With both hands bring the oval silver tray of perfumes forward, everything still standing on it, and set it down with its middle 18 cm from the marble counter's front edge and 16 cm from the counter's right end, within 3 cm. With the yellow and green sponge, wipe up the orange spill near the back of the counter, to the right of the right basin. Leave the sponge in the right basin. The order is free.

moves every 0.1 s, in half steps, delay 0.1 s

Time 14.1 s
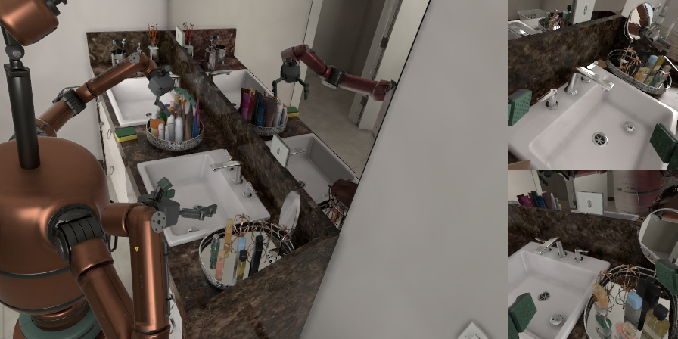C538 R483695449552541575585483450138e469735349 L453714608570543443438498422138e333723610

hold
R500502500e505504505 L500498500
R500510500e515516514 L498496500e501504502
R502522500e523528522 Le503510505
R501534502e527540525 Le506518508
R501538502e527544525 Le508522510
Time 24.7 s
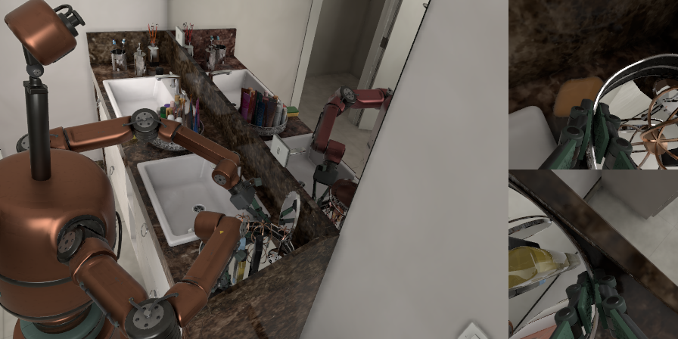C538 R514769434527596495483500401005e473701354 L549769507568571483474501403006e426703554

R499490498492502500500 L498492500
R499486498 L499488498
R499482498496504501500 L499484498
R498480500 L498480500
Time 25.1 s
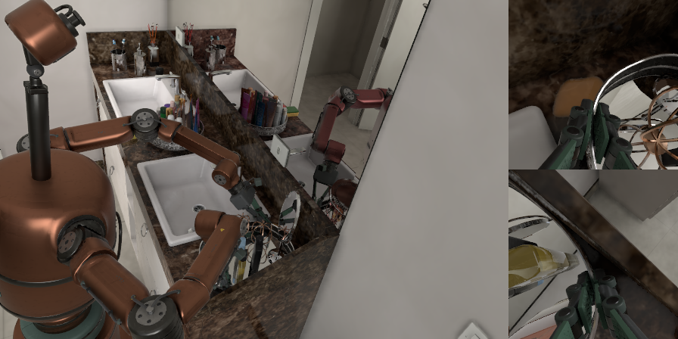C538 R514769434527596493484497401005e474700355 L549769507568571483474501403006e426703554

R498480501 L498476501
R498482501 L496478501
hold
R496484499 L494482501
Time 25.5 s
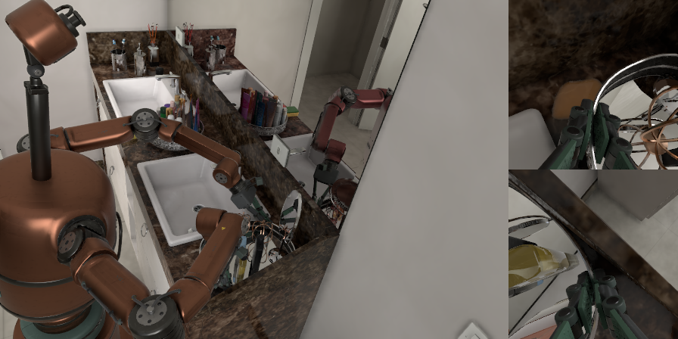C538 R514767434526596492484497401005e474699355 L549768507568571483474501403006e426703554

hold
hold
R496490501
L494490501
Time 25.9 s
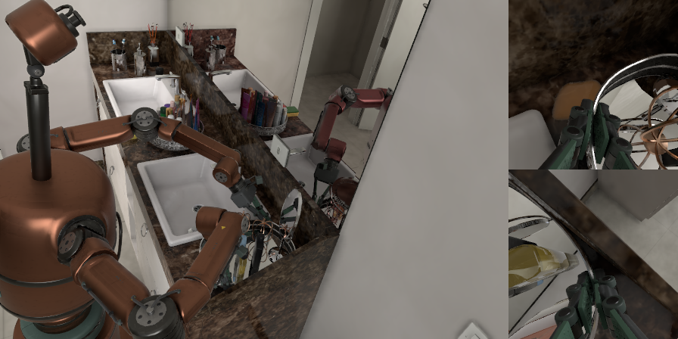C538 R514766434526596492484497401005e474700355 L549766507568571483474501403006e426702554

R494486499 L492484500
R488480497 L486478497
R481474493 L479472493
R474474490 L473472491
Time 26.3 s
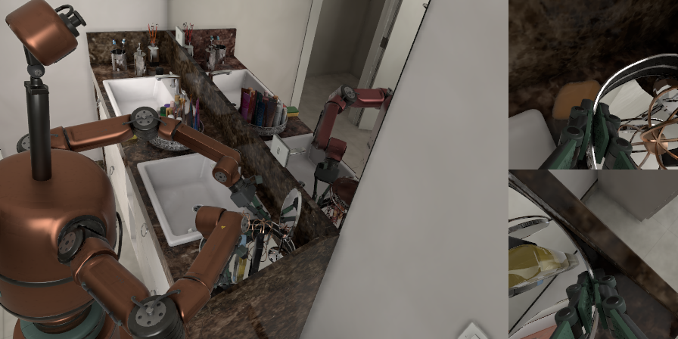C538 R513765433526596492484497401005e474700354 L548765507568571483474501403006e425700554

R468478486 L464476487
R463480485 L459480484
R455484481 L453482482
R451486480 L449486480496500499500
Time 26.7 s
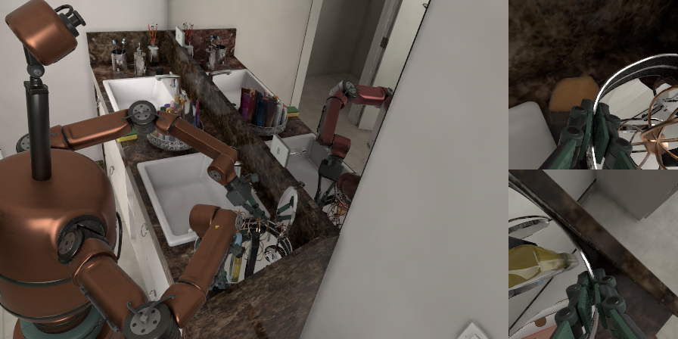C538 R508762431527596492484497401005e471703351 L543763504568571483475501403006e422693556

R449490480 L449490480
R449494480 L449492480
R451498480e482512481 L451496480
R455502481 L453500480
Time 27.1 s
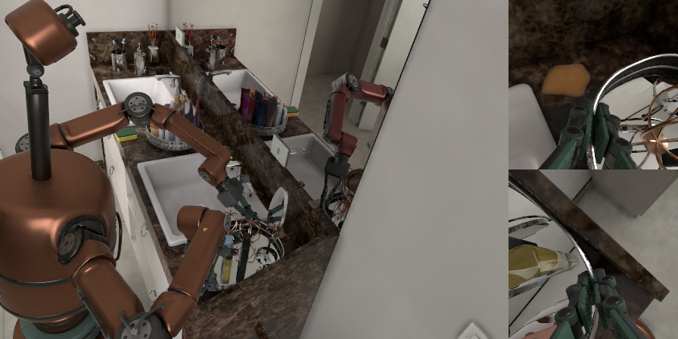C538 R501762428527596492484496401005e469707348 L536762501569571482475500403006e420687557

R461506482 L459504482498500501500
R466510486 L466506486
R476512490 L473510491
R481512493 L479510495
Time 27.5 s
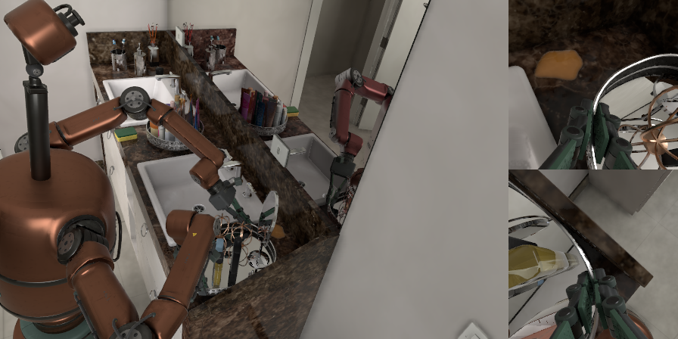C538 R495764425527596492484497401005e465710344 L529764498568571482475500403006e419681555

R488510497 L486508497
R494510499 L492508500
R496510499500504500500 L496508501
R496508499502504499500 L495508503
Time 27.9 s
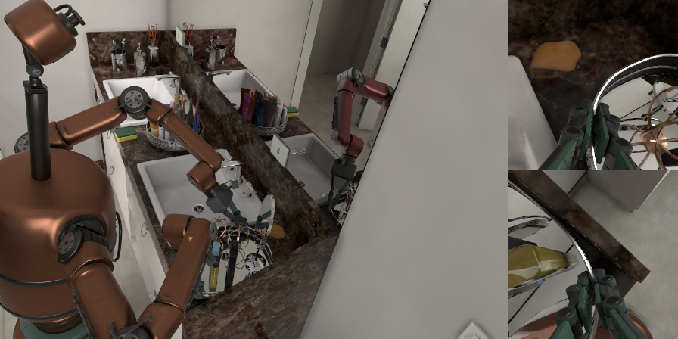C538 R493767424526596492484497401005e464711343 L527767497568571482474501403006e419681554

R495506497504504499500 L495504503
R495504497507504498500 L495502503
hold
hold
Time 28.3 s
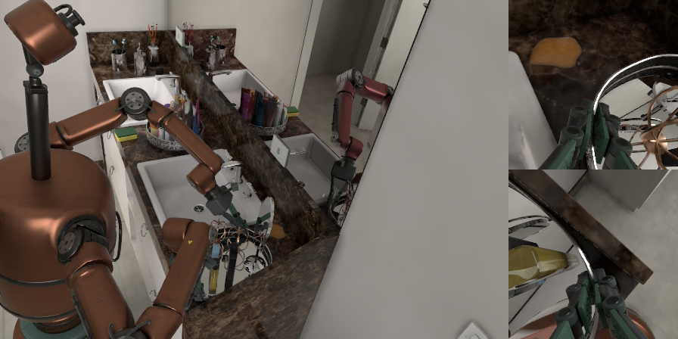C538 R493769424527596494483498401005e462713342 L527769497568571482474501403006e419681553

hold
R498492501500500500500 L496492501498500500500
hold
hold
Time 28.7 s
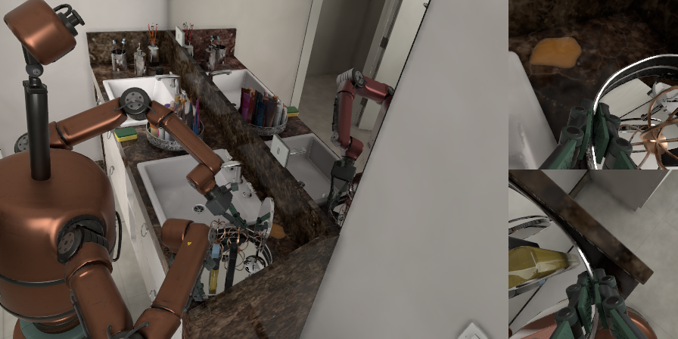C538 R493769424527596494483499401005e462713342 L527769497568571482474501403006e419681553

hold
R496492501500500500500 L496492501498500500500
hold
hold
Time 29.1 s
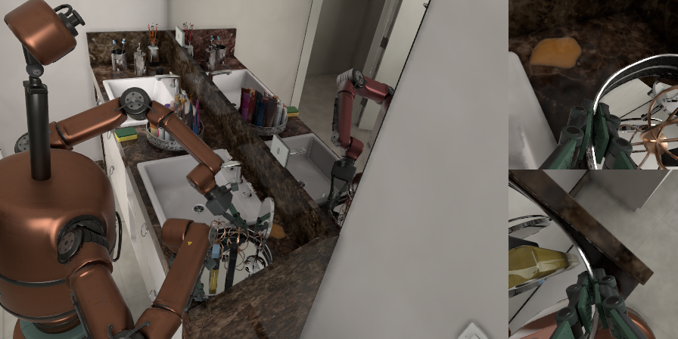C538 R493769424527596494484498401005e462713342 L527769497568571483474501403006e419681553

hold
R496492499502502500510 L496492501498500500514
R498498500500500500500 L496498501500500500500
R498500500500500500500
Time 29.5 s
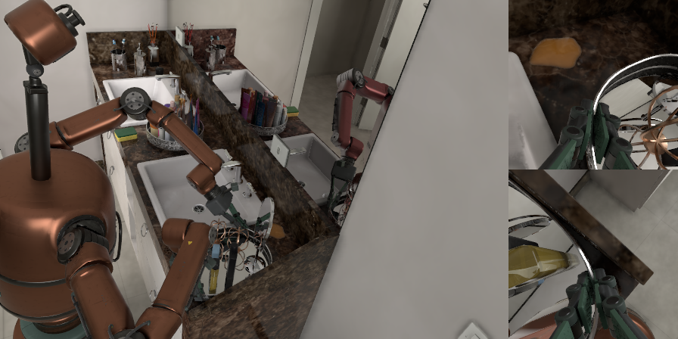C538 R493769424527596494484498401007e462713342 L527769497569571482474501403008e419681553

hold
hold
R496486499502504499500 L498490500498500500500
R496466499 L498474501
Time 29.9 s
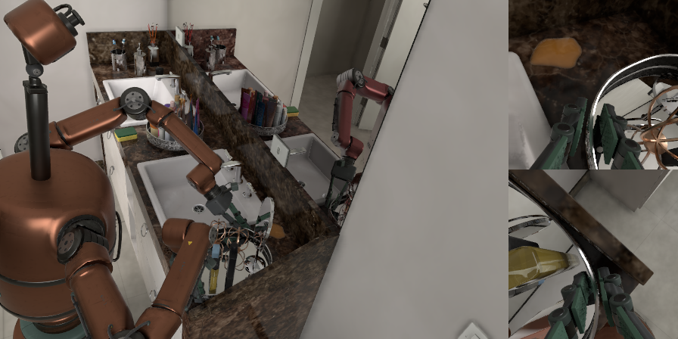C538 R493769424527596494484498401016e462713342 L527769497568571483474501403020e419681553

R498444500502504499500 L499456504
R500430500 L499440504500500502505
R499420498 L494430509500500500500
R499418498 L488424518500502500516
